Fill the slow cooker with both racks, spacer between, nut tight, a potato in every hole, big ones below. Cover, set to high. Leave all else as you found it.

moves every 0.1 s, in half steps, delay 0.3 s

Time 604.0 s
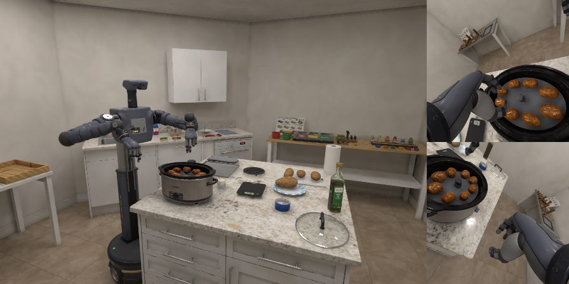C513 R386608601500600500589500455022t515521624i515573626m507543574r490540566l479539559e286579611 L462602637501600500488500599040t515481624i524426625m507426625r490460566l479461559e460582736

hold
hold
B500500499
B497500493
B493500480
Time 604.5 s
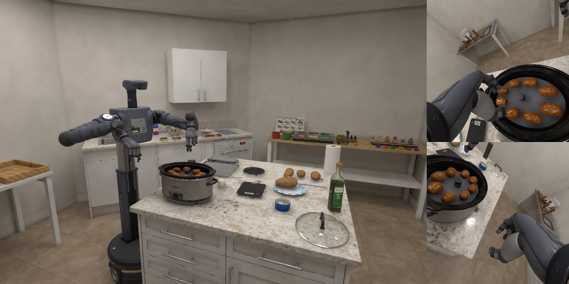C513 R386608601500600500589500455022t515521624i515573626m507543574r490540566l479539559e286579611 L462602638500600500489500599040t515481624i524426625m507426625r490460566l479461559e460581737

L496498500 B488500465
R491498499 L491496499 B483501451
L488496500 B479501441
R492498502 B476501434
R496498502 B474502430
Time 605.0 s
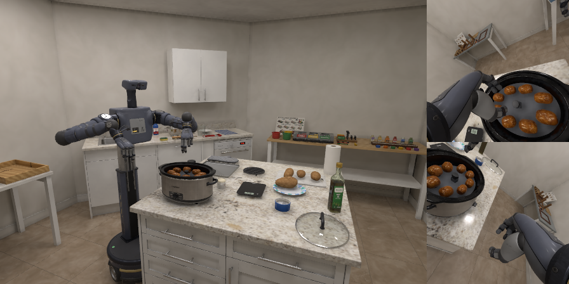C513 R373608600499600500586501449022t515521624i515573626m507543574r490540566l479539559e277579615 L452602631500600500497500600040t515481624i524426625m507426625r490460566l479461559e458581732

L502500501 B473502427
B474502429
B476502434
B479501441
L503500502 B482501452
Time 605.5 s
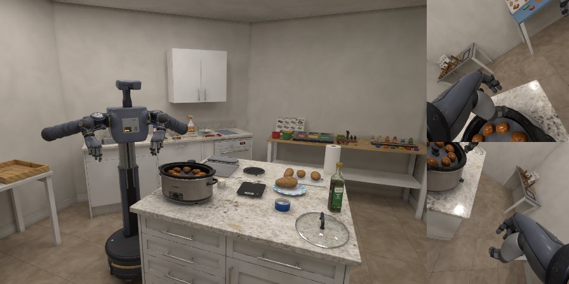C513 R325608606500600500570500428022t515521624i515573626m507543574r490540566l479539559e238579645 L410602615500600500523500597040t515481624i524426625m507426625r490460566l479461559e442581711

B486501463
R507500500 L507502500 B491500476
B497500490
R506502497 L508502498 B503500493
B510500486
